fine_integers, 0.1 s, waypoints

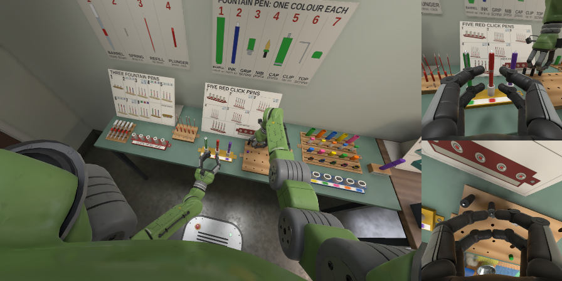R 602 -157 40, 0 0 -100, 38 -92 0, 9, tips 18 -12 130, 18 13 130, -18 7 128, -18 -7 128. L 447 81 99, 99 -15 -2, -15 -99 0, 25, tips 18 20 147, 18 -21 146, -18 -20 146, -18 21 147. Base. Camera 99 14 838, 51 11 -86, 22 -98 0
60201,-15678,3966,-30795,-6107,-19,875,1832,-1222,12989,1842,1254,13033,-1842,699,12801,-1842,-706,12798,44674,8142,9869,21632,-1623,21271,2500,1816,2036,14693,1842,-2065,14640,-1842,-2045,14648,-1842,2051,14661,0,0,0

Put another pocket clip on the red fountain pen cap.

60188,-15592,4187,-30838,-6029,-39,0,1832,-835,12782,1842,572,12723,-1842,596,12756,-1842,-592,12747,44678,8199,9860,21718,-1663,21129,2452,1817,2034,14698,1842,-2076,14635,-1842,-2033,14653,-1842,2040,14666,-1,9,0
